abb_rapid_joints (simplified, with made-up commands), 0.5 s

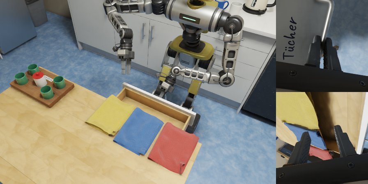R joints 72 69 -83 126 -122 51 149, 455 -192 909, 54 34 -77, -82 0 -57, 44. L joints 16 17 -70 105 -16 -74 -17, 372 -8 704, 65 -13 -75, -76 -1 -66, 8. Torso joints 379. Base. Camera 1186 333 1691, -59 -36 -72, -53 85 1
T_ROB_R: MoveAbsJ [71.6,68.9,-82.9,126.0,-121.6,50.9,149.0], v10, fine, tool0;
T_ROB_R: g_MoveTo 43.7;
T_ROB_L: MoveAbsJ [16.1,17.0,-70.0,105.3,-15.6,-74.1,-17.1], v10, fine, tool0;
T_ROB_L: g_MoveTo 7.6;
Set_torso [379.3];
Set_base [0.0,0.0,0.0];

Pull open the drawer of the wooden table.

T_ROB_R: MoveAbsJ [71.6,68.9,-82.9,126.1,-121.7,50.9,149.1], v10, fine, tool0;
T_ROB_L: MoveAbsJ [15.3,17.2,-69.9,107.5,-13.4,-76.7,-18.2], v30, fine, tool0;
T_ROB_L: g_MoveTo 0.0;
Set_base [-0.1,-0.1,0.0];
